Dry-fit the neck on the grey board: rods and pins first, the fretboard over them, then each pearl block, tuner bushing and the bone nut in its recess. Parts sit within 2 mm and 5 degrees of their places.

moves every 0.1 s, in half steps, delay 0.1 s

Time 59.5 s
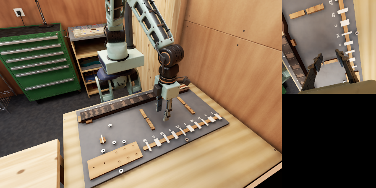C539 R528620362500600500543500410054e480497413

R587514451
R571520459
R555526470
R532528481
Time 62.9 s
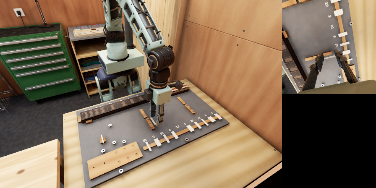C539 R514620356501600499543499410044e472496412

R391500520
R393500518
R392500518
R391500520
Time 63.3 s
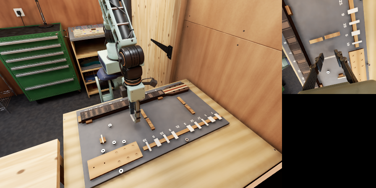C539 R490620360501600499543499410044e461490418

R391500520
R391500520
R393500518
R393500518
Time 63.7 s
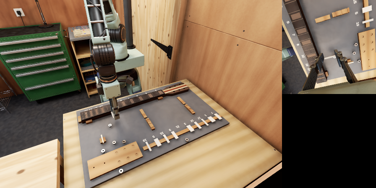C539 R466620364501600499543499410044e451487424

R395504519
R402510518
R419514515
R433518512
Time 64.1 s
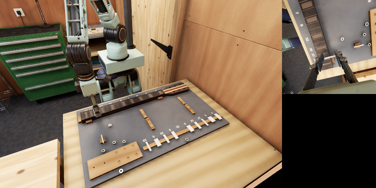C539 R444621368501600499543499410044e442486428

R457520507
R479518504
R493510501
hold
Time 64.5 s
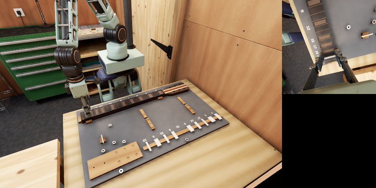C539 R434625370500600499543499410044e437488427

R500500500
hold
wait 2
R501504498
R501506498
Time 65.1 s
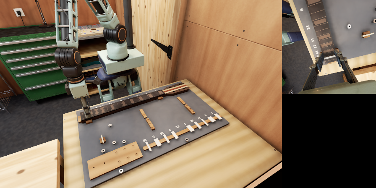C539 R434625370500600499543499410044e437488427

hold
R500502500
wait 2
R499498497
R499496497
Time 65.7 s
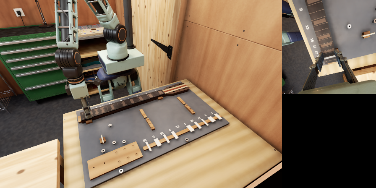C539 R434626370500600499543500410044e437488426

R500498500
R500504500
R500506500
hold
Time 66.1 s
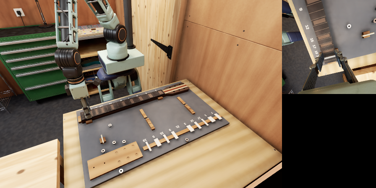C539 R434626369500600499543500410044e437488426

hold
R500502500500500500510
R500502500500500500507
hold
hold
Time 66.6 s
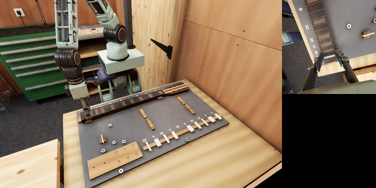C539 R433626369500600499543500410052e437488426

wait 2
R500490500
R503476499500500500503
R520470489500500500503
R540474478
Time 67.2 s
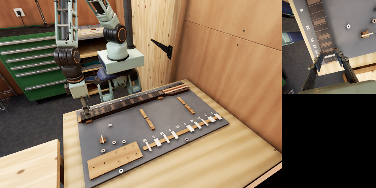C539 R434624369500600499543500410052e437487427

R561482466
R576488457
R586496455
R588500454
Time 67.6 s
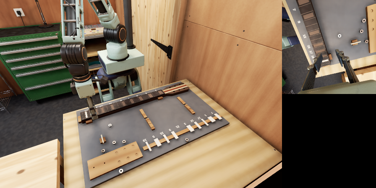C539 R446619363500600500543500410055e442487425

R586500453
R586500453498500499500
R586500453
R588500454
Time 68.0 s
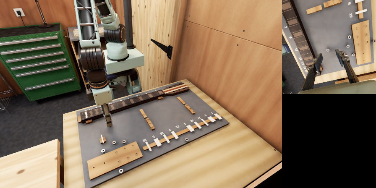C539 R465619353500600500543500410055e450491417

R589500452
R589502452
R586504453
R586506453
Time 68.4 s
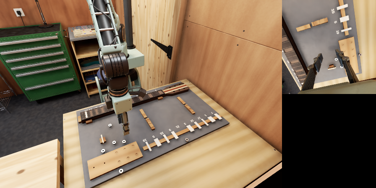C539 R484619342500600500543500410055e458498409

R583512456
R575518459
R561526466
R544532476
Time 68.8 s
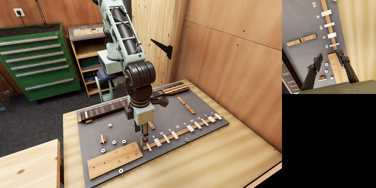C539 R502621333500600500543500410055e468507401

R525530487
R511522494
R501512498
R500504500
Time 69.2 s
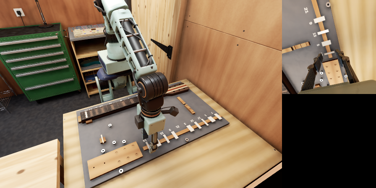C539 R509627329500600500543500410055e472514396

hold
hold
R500508500
R498514499
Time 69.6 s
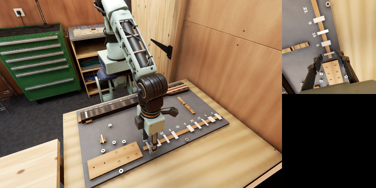C539 R509628329500600499543499410055e472514396

R498514499
R501508498
hold
hold
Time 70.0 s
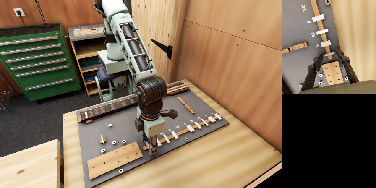C539 R509631329500600499543499410055e473515395

R500500500500500500486
hold
hold
hold
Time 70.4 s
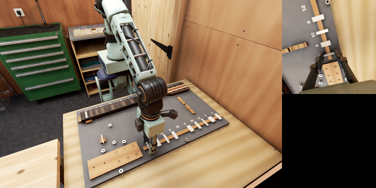C539 R509631329500600499543499410044e473515395

hold
R500500500500500500496
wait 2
R500488500
R497474503
R482462512
R464460521
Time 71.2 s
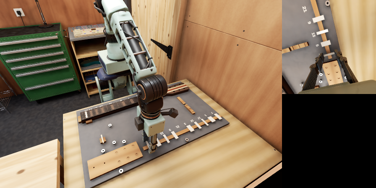C539 R509628329500600499543499410044e472513396

R439466534
R421478546
R409490554
R406496555
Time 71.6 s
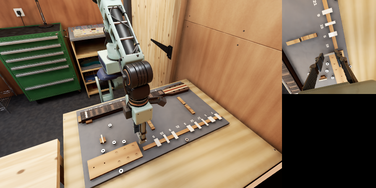C539 R496621336500600499543498410044e465503404

R404500554
R406500555
R406500555
R406500555
